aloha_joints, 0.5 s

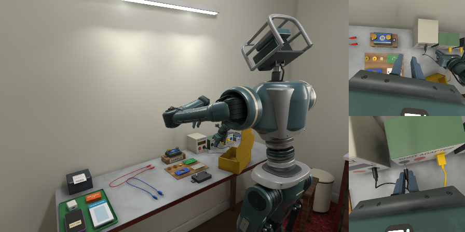R joints 59 31 -87 81 -143 57 62, 577 -153 51, 50 1 -87, 4 -100 2, 10. L joints 75 32 -77 107 -128 85 64, 522 78 261, 50 -8 -86, -16 -99 0, 22. Torso joints 493. Base. Camera -489 831 629, 84 -49 -23, -51 -86 -4
[1.312, 0.550, -1.349, 1.876, -2.231, 1.480, 1.117, 0.20, 1.029, 0.538, -1.520, 1.411, -2.492, 0.999, 1.089, 0.09, 0.493, 0.000, 0.000, 0.000]

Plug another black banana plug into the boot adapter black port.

[1.312, 0.550, -1.350, 1.874, -2.231, 1.480, 1.116, 0.20, 1.040, 0.507, -1.513, 1.344, -2.465, 0.979, 1.050, 0.00, 0.493, 0.000, 0.000, 0.000]
